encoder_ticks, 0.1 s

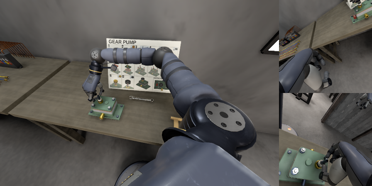R joints 87 37 -89 82 123 -76 -73, 525 -114 987, 0 0 -100, -38 93 0, 11, tips 17 29 107, 18 65 108, 6 43 74, -10 40 66, -22 39 60. L joints 88 100 -70 120 105 -68 -9, 401 400 1100, 0 0 -100, -87 50 0, 9, tips 18 -30 107, 18 -65 107, 6 -43 74, -10 -40 66, -22 -39 60. Torso joints 705. Base. Head -42 48. Camera 109 -53 1415, 50 -45 -74, -67 -74 0
3038,2471,1030,2978,3446,1187,1222,11,17,29,107,18,65,108,6,43,74,-10,40,66,-22,39,60,3044,3185,1247,3411,3240,1272,1942,9,18,-30,107,18,-65,107,6,-43,74,-10,-40,66,-22,-39,60,705,0,0,2048,1571,2594

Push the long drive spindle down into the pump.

3037,2470,1030,2977,3446,1187,1222,9,17,31,106,18,63,108,6,44,74,-10,40,66,-21,39,60,3044,3185,1247,3411,3240,1272,1942,9,17,-30,107,17,-64,107,7,-43,75,-10,-40,66,-21,-39,60,705,0,0,2048,1571,2594
